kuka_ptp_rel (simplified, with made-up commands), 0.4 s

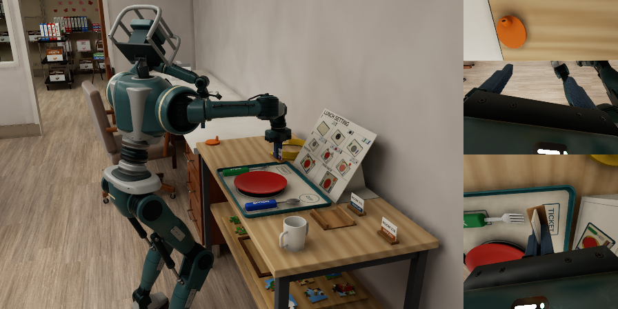R joints 93 42 -109 82 -86 74 145, 528 -257 878, -1 -1 -100, 96 -26 0, 3. L joints 115 41 -124 104 105 -70 16, 455 204 945, -1 0 -100, -62 -78 1, 102. Torso joints 387. Base. Camera -790 -1513 1562, 60 72 -35, 76 -64 -1

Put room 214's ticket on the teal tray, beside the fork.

R: PTP_REL {A1 0.04, A2 0.09, A3 0.00, A4 0.14, A5 -0.03, A6 -0.01, A7 0.04}
R: GRIP(0.0)
L: PTP_REL {A1 0.06, A2 0.02, A3 0.00, A4 0.11, A5 -0.03, A6 -0.01, A7 0.10}
SET_base({forward 39.0, left 44.5, turn_left -5.85})
